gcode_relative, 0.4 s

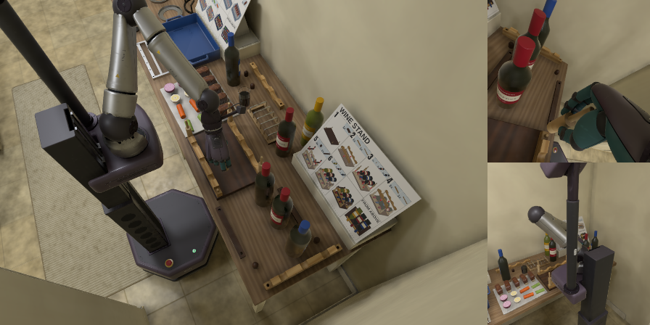R 334 -198 270, 2 3 -100, -23 -97 -3, 16, tips 15 29 124, 23 61 125, 6 60 125, -10 43 56, -22 41 51. Base. Camera 165 -731 1255, 20 44 -87, 90 -45 -2

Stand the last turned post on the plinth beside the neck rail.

G91 G1 X-29.5 Y2.9 Z-82.6 A-0.8 B0.6 C-0.7 S1.7
